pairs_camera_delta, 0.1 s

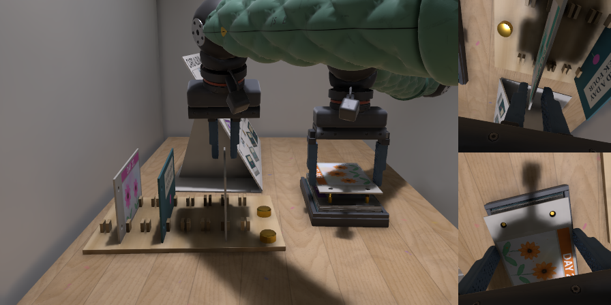R 198 44 702, 1 96 26, -100 -1 6, 99. L -8 -4 695, 0 83 55, -100 1 -1, 20. Base. Camera 1092, -1 -96 -26

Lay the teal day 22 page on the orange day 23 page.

R: position x=+0 y=+9 z=+2 grip=-14 | L: position x=+0 y=+13 z=+3 rotation rx=+0.0 ry=+0.0 rz=+0.1 | base forward=+0 left=+0 turn_left=+0.0
